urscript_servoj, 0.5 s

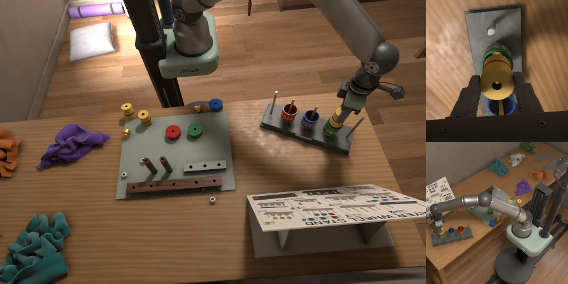R joints 34 48 -15 71 12 63 -21, 516 -427 155, 0 0 -100, -47 -89 0, 40. Torso joints 511. Base. Camera 118 -855 833, -3 47 -88, 100 -6 -6
servoj([0.5870, 0.8304, -0.2532, 1.2395, 0.2093, 1.0920, -0.3727])
rq_move(163)
set_torso([0.511])
set_base([0.000, 0.000, 0.0000])

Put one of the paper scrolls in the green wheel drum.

servoj([0.5956, 0.8838, -0.2377, 1.2761, 0.2234, 0.9958, -0.3852])
rq_move(177)
